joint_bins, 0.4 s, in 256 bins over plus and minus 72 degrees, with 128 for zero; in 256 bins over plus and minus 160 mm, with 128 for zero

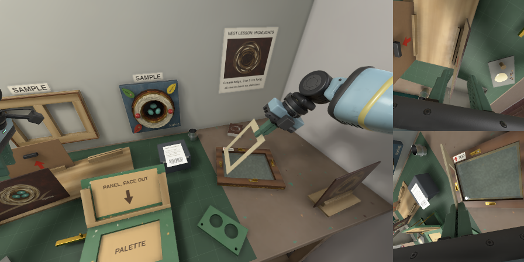R joints 126 20 -111 54 138 -67 18, 659 -102 191, 4 53 -85, 9 -84 -53, 1. L joints -28 92 62 102 85 -111 -38, 363 574 197, -16 18 -97, -77 -64 1, 34. Torso joints 435. Base. Camera 184 18 522, 79 17 -59, 21 -98 0

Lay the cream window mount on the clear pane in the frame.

127 129 128 131 126 132 129 0 127 127 126 129 127 131 128 78 128 128 128 128
